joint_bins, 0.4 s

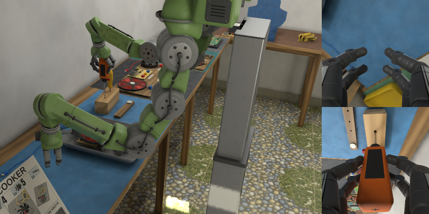R joints 8 18 56 32 115 126 117, 612 -359 235, 2 -35 -94, 100 10 -1, 34, tips 17 -26 145, 18 25 145, -18 26 145, -18 -25 145. L joints 25 6 11 105 133 153 48, 476 308 160, 20 -21 -96, -61 74 -29, 30, tips 19 23 147, 18 -23 147, -18 -23 146, -18 23 147. Torso joints 805. Base. Camera -193 1188 925, 27 -85 -46, -94 -33 6

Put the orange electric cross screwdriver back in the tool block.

128 128 111 135 138 112 142 39 128 129 128 126 127 129 126 128 129 126 128 129 128 128 128 128 128 128 128 60 128 128 128 128 128 128 128 128 128 128 128 128 128 128 128 128
